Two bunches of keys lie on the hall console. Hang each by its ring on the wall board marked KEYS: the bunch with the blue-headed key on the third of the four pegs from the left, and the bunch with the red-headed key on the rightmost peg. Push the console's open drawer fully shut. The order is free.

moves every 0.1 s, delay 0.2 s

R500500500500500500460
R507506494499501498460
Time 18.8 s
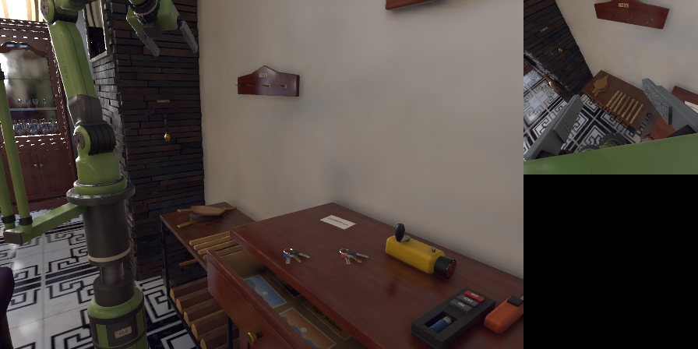C516 R439476489520554582598493481104

R517516485498503495460
R523522479497505493500
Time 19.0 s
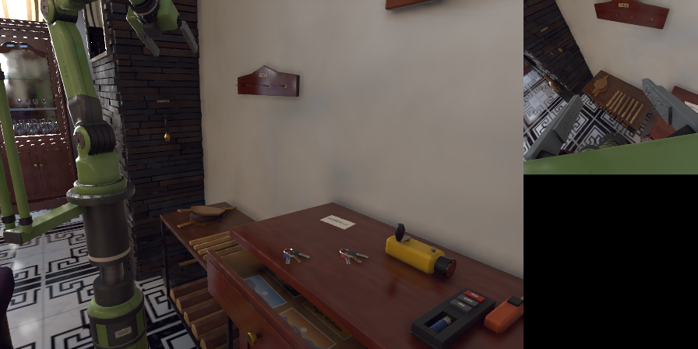C516 R440476489520554582598493481104

R525524478497506492460
R529527474496506492460
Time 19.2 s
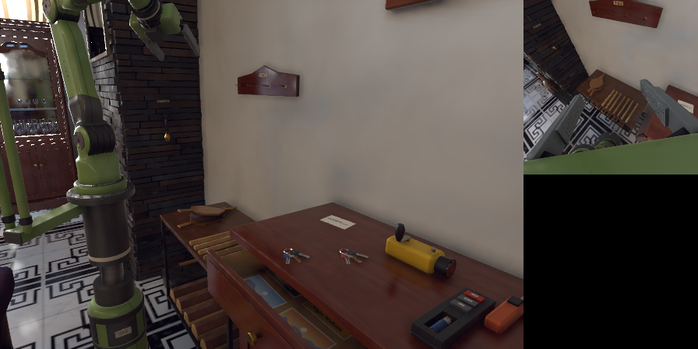C516 R444480486524555580597488479091

R534533468495507492460
R536539464495508493463
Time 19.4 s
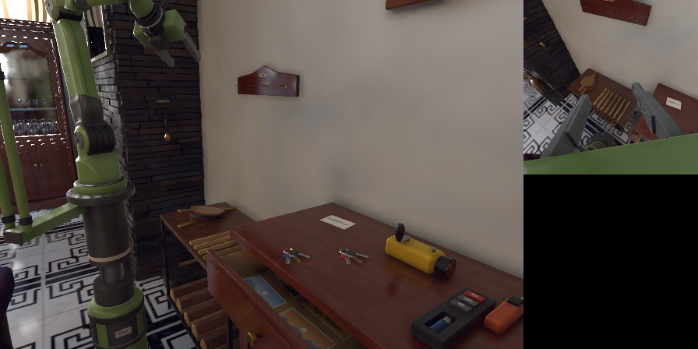C516 R449485481531555578595482475063

R537542463495509494500
R536543462495509495500
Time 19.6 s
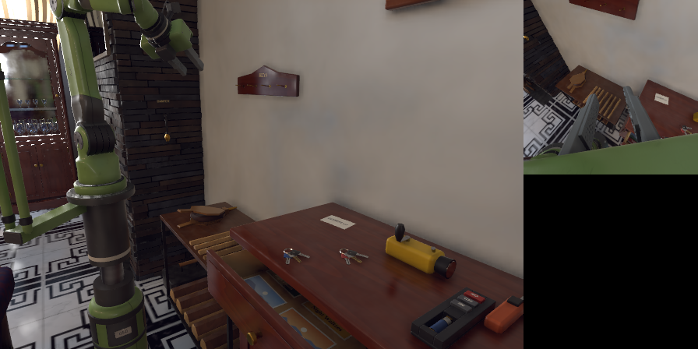C516 R457492474538555574593476471034

R535544462496509496500
R533545462497509497500
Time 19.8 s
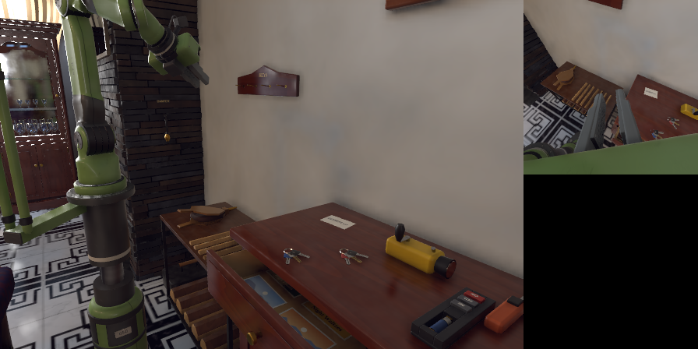C516 R465501466544556570590471466019

R532547461497510498500
R529548461497511499500
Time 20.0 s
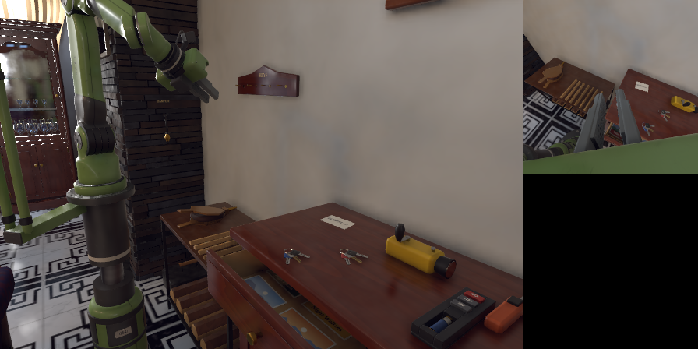C516 R472511458550556566587468461019

R527550461498513500500
R523552462499514501500
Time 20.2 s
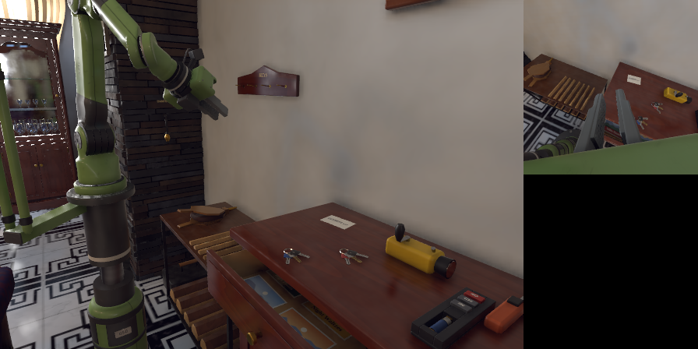C516 R477518452554556563584467458019

R518553463500515502500
R512555464501516504500
